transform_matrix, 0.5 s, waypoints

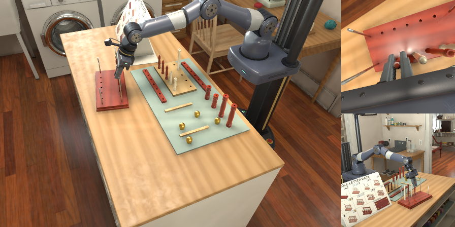R 815 -36 123, 38 -8 -92, -21 -98 0, 11. Base. Camera 1029 966 891, -32 -63 -71, -91 41 4
matrix: 0.903 -0.206 0.378 0.815 -0.190 -0.978 -0.081 -0.036 0.387 0.002 -0.922 0.123; gripper: 0.011
base: 0.000 0.000 0.000

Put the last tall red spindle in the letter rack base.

matrix: 0.903 -0.206 0.377 0.815 -0.190 -0.978 -0.080 -0.036 0.386 0.001 -0.923 0.123; gripper: 0.024
